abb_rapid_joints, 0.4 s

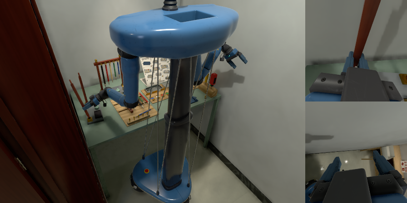R joints 80 10 133 -45 -107 -32, -3 -636 1222, -61 -47 -64, -71 -3 70, 94. L joints 13 -2 84 -67 -71 79, 423 491 949, 7 91 -42, 97 -16 -17, 17. Torso joints 822. Base. Camera -793 554 1851, 69 -38 -61, -49 -87 -1
T_ROB_R: MoveAbsJ [80.5,9.9,132.8,-45.2,-107.0,-31.7], vmax, fine, tool0;
T_ROB_R: g_MoveTo 94.0;
T_ROB_L: MoveAbsJ [12.7,-1.8,83.9,-66.6,-71.0,79.3], vmax, fine, tool0;
T_ROB_L: g_MoveTo 17.1;
Set_torso [822.2];
Set_base [0.0,0.0,0.0];

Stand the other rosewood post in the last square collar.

T_ROB_R: MoveAbsJ [80.5,9.9,132.7,-45.1,-107.0,-31.7], vmax, fine, tool0;
T_ROB_L: MoveAbsJ [12.2,-1.9,81.6,-67.4,-70.6,81.8], vmax, fine, tool0;
T_ROB_L: g_MoveTo 0.1;
Set_base [0.1,-0.2,0.0];
